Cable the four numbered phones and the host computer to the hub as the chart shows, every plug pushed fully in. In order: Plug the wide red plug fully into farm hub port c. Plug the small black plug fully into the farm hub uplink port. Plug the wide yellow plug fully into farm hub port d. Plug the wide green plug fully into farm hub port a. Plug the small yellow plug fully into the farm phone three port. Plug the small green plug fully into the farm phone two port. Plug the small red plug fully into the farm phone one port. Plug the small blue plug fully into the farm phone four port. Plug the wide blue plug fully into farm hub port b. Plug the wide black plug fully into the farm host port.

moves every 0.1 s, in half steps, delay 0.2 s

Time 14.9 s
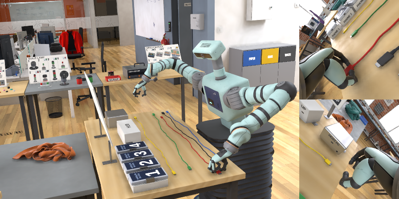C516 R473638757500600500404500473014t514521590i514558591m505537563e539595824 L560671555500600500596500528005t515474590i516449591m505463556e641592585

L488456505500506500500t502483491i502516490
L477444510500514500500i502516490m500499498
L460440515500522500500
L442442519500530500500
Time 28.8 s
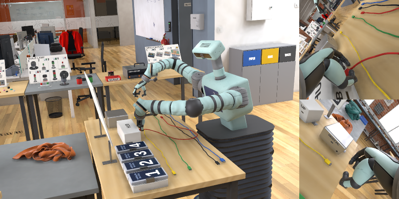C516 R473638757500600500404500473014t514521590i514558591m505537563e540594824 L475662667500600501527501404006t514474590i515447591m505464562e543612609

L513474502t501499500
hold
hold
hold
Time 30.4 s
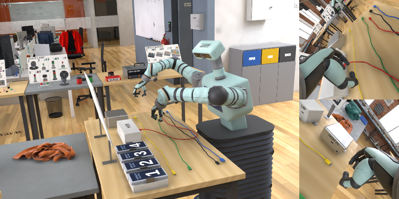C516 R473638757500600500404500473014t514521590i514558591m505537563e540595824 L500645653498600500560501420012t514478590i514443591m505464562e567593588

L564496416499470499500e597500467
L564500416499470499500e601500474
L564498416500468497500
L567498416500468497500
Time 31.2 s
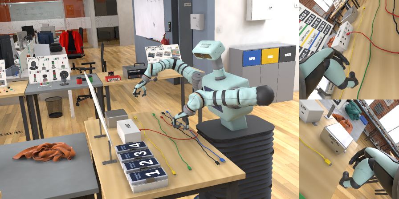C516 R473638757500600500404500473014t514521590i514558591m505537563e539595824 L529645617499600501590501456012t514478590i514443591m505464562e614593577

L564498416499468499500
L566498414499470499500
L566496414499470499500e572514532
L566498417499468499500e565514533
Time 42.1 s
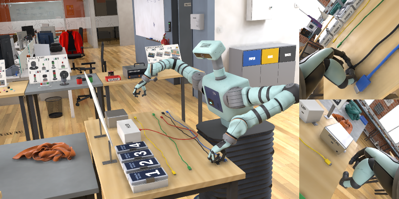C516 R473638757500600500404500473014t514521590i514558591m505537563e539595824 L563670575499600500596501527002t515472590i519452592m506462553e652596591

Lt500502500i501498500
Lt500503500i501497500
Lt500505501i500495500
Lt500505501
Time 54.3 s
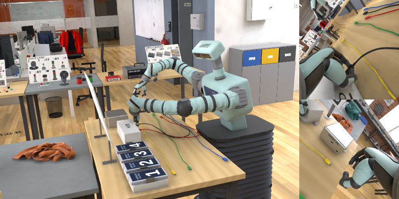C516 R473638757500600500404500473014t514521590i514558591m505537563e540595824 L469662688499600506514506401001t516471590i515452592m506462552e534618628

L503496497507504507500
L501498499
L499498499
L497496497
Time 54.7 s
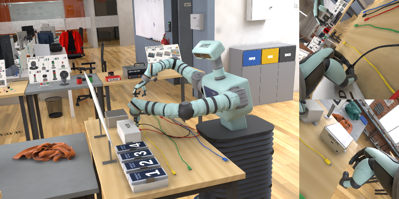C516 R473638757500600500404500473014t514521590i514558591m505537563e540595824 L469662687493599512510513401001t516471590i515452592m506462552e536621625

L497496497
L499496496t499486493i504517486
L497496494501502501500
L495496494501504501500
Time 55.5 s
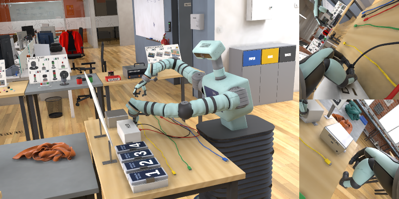C516 R474638757500600500404500473014t514521590i514558591m505537563e540595824 L467662687493599513506513401001t516471590i516452592m506462552e535622628

hold
Lt499484492i504518486
L496498496503500500500t499483491i504519484
L495498494504500502500
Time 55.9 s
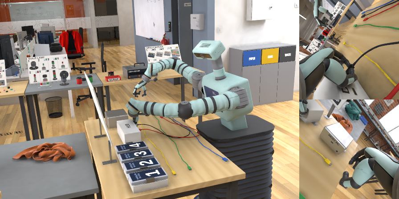C516 R473638757500600500404500473014t514521590i514558591m505537563e539595824 L467662687493599513506513401001t516471590i516452592m506462552e535622628

L495498494504500502500
L492498494e498512513
L491500492e496510517
L491500492501498499500
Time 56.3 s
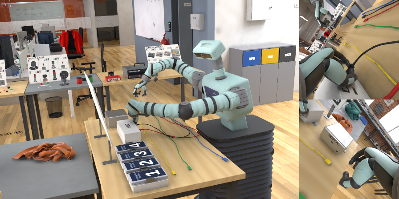C516 R474638757500600500404500473014t514521590i514558591m505537563e539595824 L466662687492598516505516401001t517471590i516452591m506462552e535622628

L491500492t500482489i504518488
hold
hold
hold
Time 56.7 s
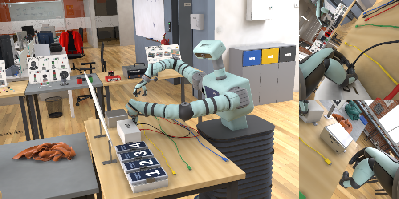C516 R474637757500600500404500473014t514521590i514558591m505537563e539595824 L466661687492598516506516402001t519470590i515452592m506462552e535624629

L497502497t499487493i503515491
L503502500t499495498i501506498
Lt500501500i500499500
L503498500t500502500
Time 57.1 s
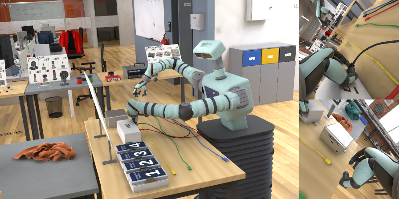C516 R474638757500600500404500473014t514521590i514558591m505537563e539595824 L466662687492598516506516402000t520470589i515451592m506462552e535624629

L504496499t499502500i500498499
Lt499503500i500498499
L507498499497496497500
L511498501493492495500t499502500
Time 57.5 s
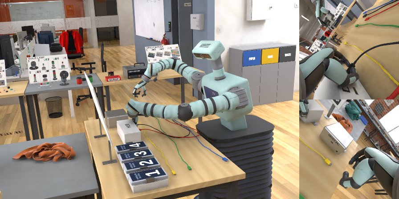C516 R473638757500600500404500473014t514521590i514558591m505537563e539595824 L466662687492598516506516402004t521472590i515449592m506462552e535624628

L515498502489486494500t499501500
L518498502488482492500t498500500i500499500m500501503
L520498504488482492500t497499500m500501504
L517498504489484494500m500501504
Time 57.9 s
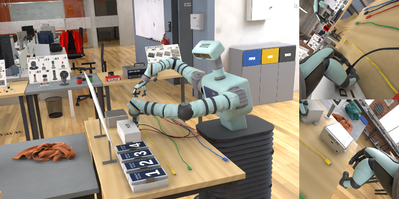C516 R473638757500600500404500473014t514521590i514558591m505537563e540595824 L468662687495599509515510402006t520474590i515448592m506462552e535622626

L513498502490488495500t498500500m500500504
L508498500493492495500t498500501m500500504
Lt498501501m500500504
Lm499500504
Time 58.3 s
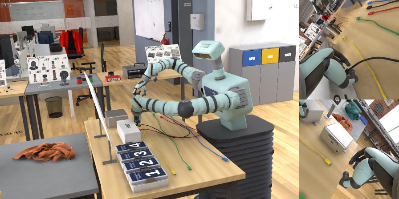C516 R473638757500600500404500473014t514521590i514558591m505537563e540595824 L470663688499600501526501403005t517473590i515447592m506463558e536619624

hold
Lt499495500i500505500
Lm500500501
hold
Lt500497500i501505500
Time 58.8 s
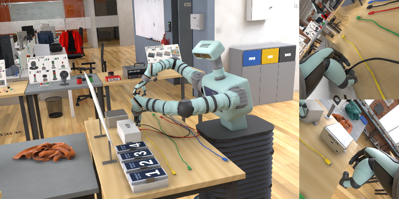C516 R473638757500600500404500473014t514521590i514558591m505537563e540595824 L471663688500600500526500404005t515473591i515448592m505463562e535618625

Li500505500
Lt500497500i500505500
Lt500500499i500502499
Lt501496497i501505497m500500499
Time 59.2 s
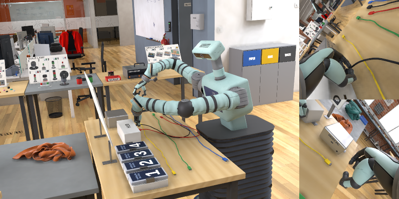C516 R473638757500600500404500473014t514521590i514558591m505537563e540595824 L471663688500600500526500404000t514469591i516453592m505464562e535618625

Lt501493496i502507496m500500497
Lt501492496i502508496
Lm500500497
Lm500500497
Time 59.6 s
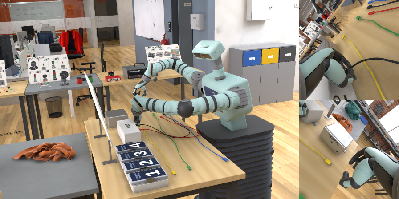C516 R473638757500600500404500473014t514521590i514558591m505537563e540595824 L471663688500600500526500404000t515469590i516455592m505464561e535618625

hold
L504496502i498506496m500500497
hold
hold
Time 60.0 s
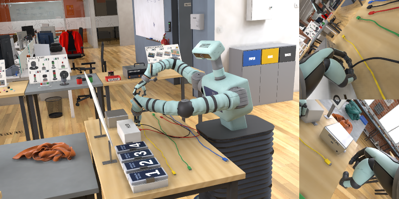C516 R473638757500600500404500473014t514521590i514558591m505537563e540595824 L471663688500600500527500404000t515469590i519456592m505464558e535618625

L501496499t501492496i500507496m500500498
L499496499m500500498
L497496497
L496498496m500499498
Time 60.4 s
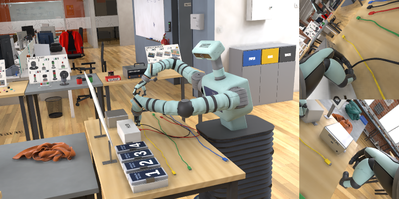C516 R473638757500600500404500473014t514521590i514558591m505537563e540595824 L471663688500600500526500404000t515469590i516456592m505464555e535618625

L495498494
L495498494
L493498493
L492498491
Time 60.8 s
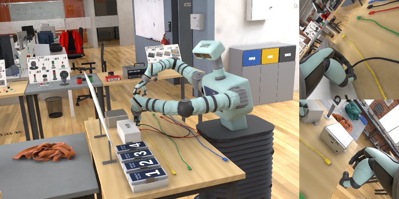C516 R474638757500600500404500473014t514521590i514558591m505537563e540595824 L470663688500600500526500404000t516469590i516456591m505463553e535618626

L492500491
L489500491
L489500491500498500500
hold
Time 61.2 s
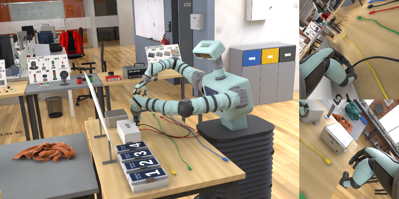C516 R474638757500600500404500473014t514521590i514558591m505537563e539595824 L469663688500600500526500403000t517469591i516456591m505463553e535619626

hold
L500498497t498493496i501506496m500500501
L504498502t498497498i500500498m500501504
L504496502t497503500i499494500m500499506
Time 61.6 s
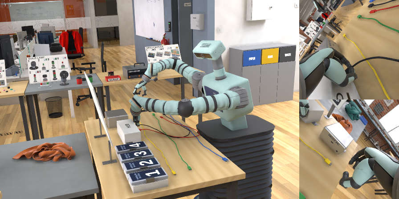C516 R474638757500600500404500473014t514521590i514558591m505537563e539595824 L469663688499600500527500404000t517469591i516456591m505463553e535619627

L506496500t498504500i499492500m500501506
Lt498505500i499492501
L504496499t498504500m500499503
L504490499t498503500i500499500m500500502
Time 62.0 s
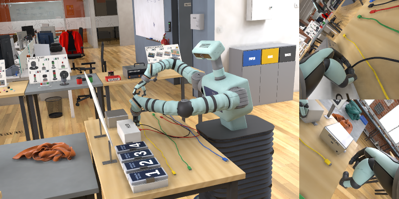C516 R473638757500600500404500473014t514521590i514558591m505537563e539595824 L469663688500600500527500404001t516471590i515452591m505463558e535618626

L506482500t499501500m500500502
L511472501t500499500i500501500
L517466501m500500501
L514474501m500500501
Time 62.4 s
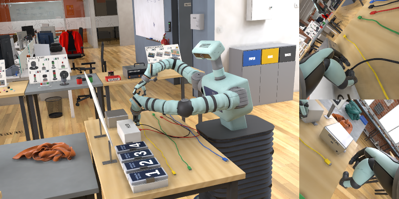C516 R473638757500600500404500473014t514521590i514558591m505537563e540595824 L469661688500600500527500404006t514474590i515447591m505463561e535617626

hold
hold
L501498499
R500498497t500499500i500501500 L504494499
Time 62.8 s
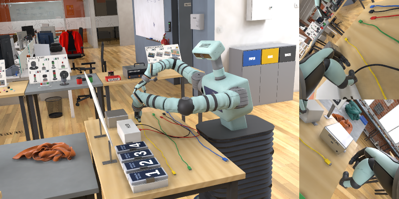C516 R473638757500600500404500473014t514521590i514558591m505537563e540595824 L472657689500600500527500404005t514473590i515448592m505464562e536615624

R495508491 L510480499
R487522482 L518464502e503476495
R477536472500500497500 L537454505500498500500e510464481
R471546464502500496500 L552448499500494500500t500504500i500497500
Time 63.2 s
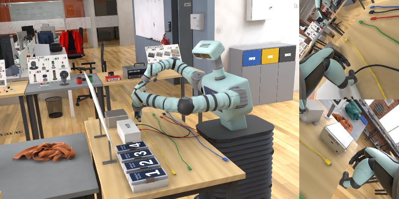C516 R472639756500600500404500473014t514520590i514559591m505537563e538595824 L472655689500600500527500404005t514473590i515448592m505464562e536614623

R469550463502500496500 L554458470500484500500t500506501i499494500
R472546466 L550472442500472500500
R479534471501500499500 L544484429501464499500t500504500
R487524479 L537490424501464499500
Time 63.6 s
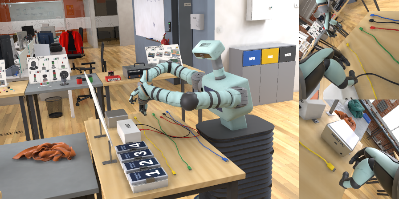C516 R466649750504600501404504473015t514520590i514559591m505537563e528600818 L481646687499600500533500406009t514476590i515445592m505464562e540605614

R495512491 L533490423500464497500
R500500497 L532490425500464497500
L531492427499464499500
L531492424500464500500
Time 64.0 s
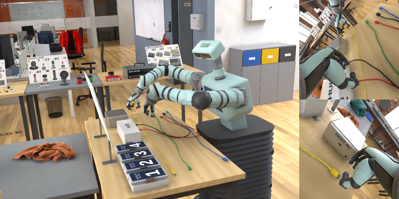C516 R462656745505600502404505473015t514520590i514559591m505537563e523604814 L489644671499600500557501418014t514480590i514442592m505463562e553600598

L531492424500464500500e560480459
L531490424499464499500e560478468
L531490427500464497500e561482469
L531490427499466499500
